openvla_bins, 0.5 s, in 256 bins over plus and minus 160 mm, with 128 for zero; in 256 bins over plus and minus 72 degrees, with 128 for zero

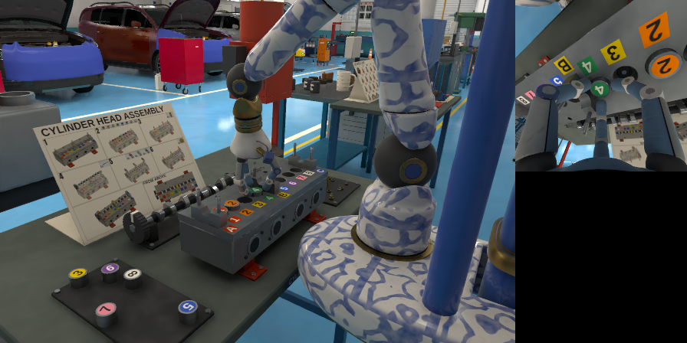R -7 34 897, 8 87 49, -99 3 10, 35, tips 0 -26 145, 22 12 145, -22 13 146. Base. Camera 507, 2 -93 -37

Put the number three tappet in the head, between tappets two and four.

121 105 113 128 128 128 75 128 126 129 130 129 129 127 128 128 128 128 128
